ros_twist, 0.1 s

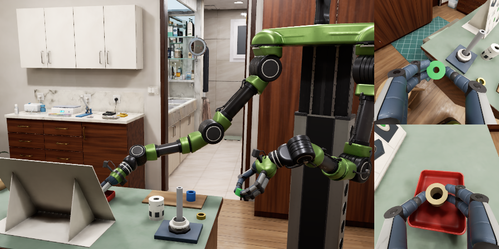R 655 -709 833, 40 -61 -68, -83 -56 1, 32, tips 0 -25 145, 12 24 146, -12 25 147. L 594 -51 981, 70 -35 -62, -45 -89 0, 24, tips 0 21 145, 12 -20 146, -12 -20 146. Base. Camera 1543 442 1399, -78 -59 -18, -60 80 1

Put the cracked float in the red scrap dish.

right_twist: {linear: {x: 0.000, y: 0.000, z: 0.000}, angular: {x: 0.00, y: 0.00, z: 0.00}}
right_gripper: {position: 0.036}
right_thumb: {thumb_x: 0.000, thumb_y: -0.018, thumb_z: 0.001}
right_index: {index_x: 0.000, index_y: 0.013, index_z: 0.001}
right_middle: {middle_x: 0.000, middle_y: 0.017, middle_z: 0.001}
left_twist: {linear: {x: 0.000, y: 0.000, z: 0.000}, angular: {x: 0.00, y: 0.00, z: 0.00}}
left_gripper: {position: 0.009}
left_thumb: {thumb_x: 0.000, thumb_y: 0.000, thumb_z: 0.000}
left_index: {index_x: 0.000, index_y: 0.000, index_z: 0.000}
left_middle: {middle_x: 0.000, middle_y: 0.000, middle_z: 0.000}
cmd_vel: {linear: {x: 0.000, y: 0.000}, angular: {z: 0.00}}
